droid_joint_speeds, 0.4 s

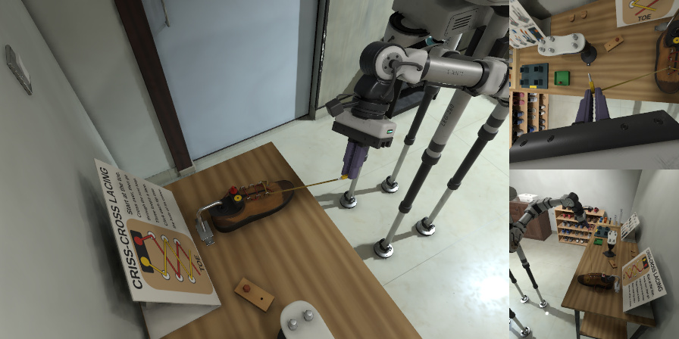R joints -96 109 67 107 91 89 -28, 654 341 1162, 37 35 -86, 29 -92 -25, 6. Torso joints 635. Camera 981 686 1734, -20 -59 -78, -92 39 -6

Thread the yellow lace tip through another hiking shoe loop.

[-0.13, 0.05, -0.19, -0.06, -0.03, 0.00, 0.52, 1.00, -0.001]
